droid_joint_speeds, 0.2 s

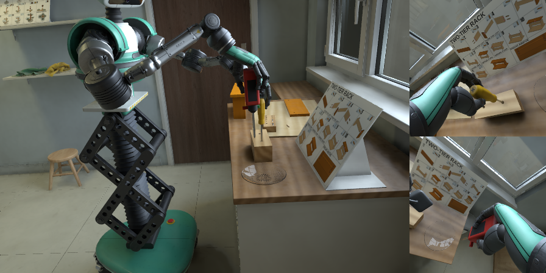R joints 51 61 -32 110 54 -82 37, 532 -300 1082, 3 2 -100, 100 -6 3, 24, tips -3 28 121, 21 57 123, 6 77 125, -13 80 121, -27 72 109. L joints 68 0 -70 70 20 -90 75, 577 -66 958, 3 4 -100, -96 -26 -4, 16, tips 16 -30 124, 24 -64 126, 6 -59 125, -10 -43 56, -22 -42 50. Torso joints 314. Base. Camera 511 -1233 1291, -13 92 -36, 99 11 -9

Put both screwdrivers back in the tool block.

[0.00, 0.00, 0.00, 0.00, 0.00, 0.00, 0.00, 0.91, 0.000, 0.000, 0.000, 0.000, 0.000, 0.000, 0.000, 0.000, 0.000, 0.000, 0.000, 0.000, 0.000, 0.000, 0.000, -0.02, 0.01, -0.01, 0.01, -0.01, 0.01, 0.01, 0.99, 0.000, 0.000, 0.000, 0.000, 0.000, 0.000, 0.000, 0.000, 0.000, 0.000, 0.000, 0.000, 0.000, 0.000, 0.000, 0.000, 0.000, 0.000, 0.00]
